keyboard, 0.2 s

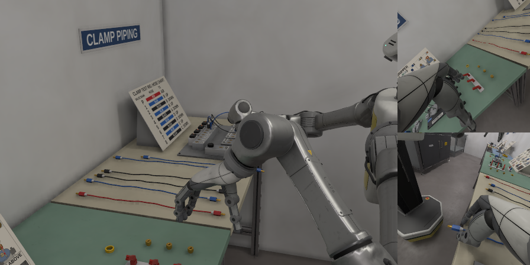R 214 596 1349, 32 95 1, -31 11 -94, 11, tips 15 31 134, 16 70 135, 7 47 80, -11 44 71. L 23 418 678, 0 100 0, 89 0 -45, 104, tips 9 10 133, 25 -112 135, 7 -113 135, -11 -113 131. Base. Camera 1469, 0 32 95, 100 1 0

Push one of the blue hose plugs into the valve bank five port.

R> d4 f5 s2 i2 e2 l6
